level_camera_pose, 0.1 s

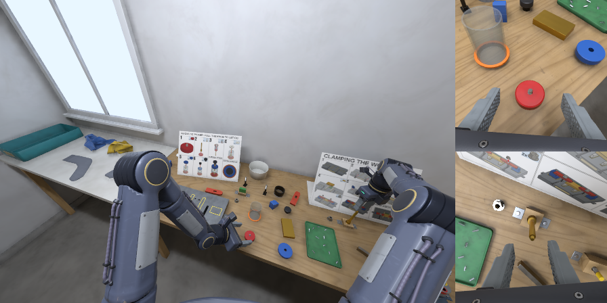R 598 594 404, 0 100 0, 99 0 12, 40. L 70 677 329, 69 64 33, 43 0 -90, 74. Base. Camera 747, 0 58 81, 100 0 0
R649649351500600500599500512040 L517669332569564533543500410074 B500500500

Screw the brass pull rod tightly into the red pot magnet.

R649651351 L519672333
